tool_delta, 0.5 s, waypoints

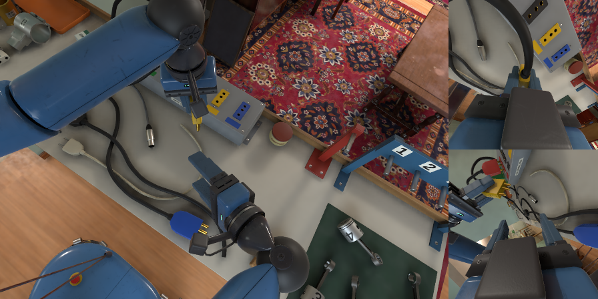R 14 476 164, -56 39 73, 13 91 -38, 68. L 0 459 312, 14 99 7, 99 -15 8, 22. Camera 1485, 12 90 41, 99 -13 0

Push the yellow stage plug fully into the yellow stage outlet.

R500500500500500500500 L537533505488552544486
